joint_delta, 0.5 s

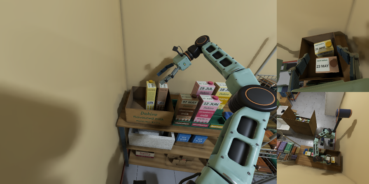R joints -133 -64 -86 56 -24 96 -71, 590 34 257, -5 71 -70, 100 6 0, 104. Torso joints 180. Base. Head 4 35. Camera 8 141 553, 81 5 -58, 6 -100 0

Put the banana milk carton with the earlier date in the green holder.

R510478493585489428510500
